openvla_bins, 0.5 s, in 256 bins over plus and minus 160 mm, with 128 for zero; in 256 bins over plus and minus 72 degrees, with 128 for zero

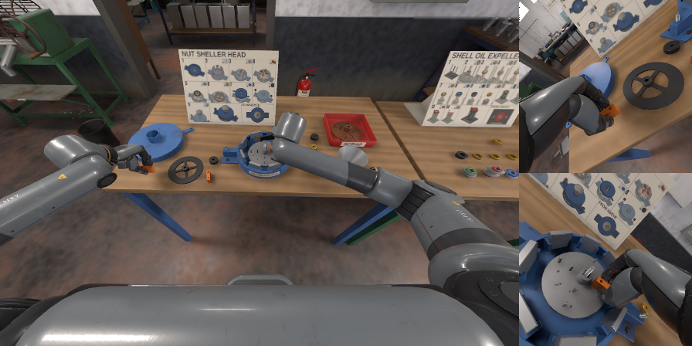R 65 -97 688, -1 57 82, -2 -82 57, 6, tips 17 34 123, 24 57 124, 6 56 124, -14 42 56. L -403 -17 616, 1 57 82, -3 82 -57, 6, tips 17 -34 123, 24 -57 125, 6 -57 124, -13 -41 59. Base. Head 0 54. Camera 551, 0 -58 -81

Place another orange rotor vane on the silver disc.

128 131 132 128 128 128 0 126 110 136 129 138 132 128 137 133 128 128 128 141 124 128 128 128 128 0 129 123 125 128 131 127 128 130 127 128 127 126 128 128 128 128 128
